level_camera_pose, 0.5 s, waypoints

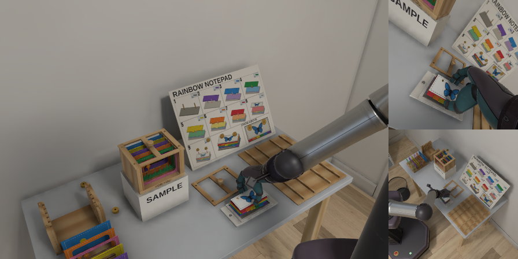R 165 759 721, -1 100 -1, -52 0 85, 47, tips 16 15 125, 24 77 125, 6 77 125, -10 41 61, -22 40 55. Base. Camera 811, -1 57 82, 100 1 0
R541690430499600499448500585047t500500500i500500500m500500500r500500500l500500500 B500500500

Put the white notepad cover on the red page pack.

R541691431499600500449500586032t499505499i500498500m500498500l500499501
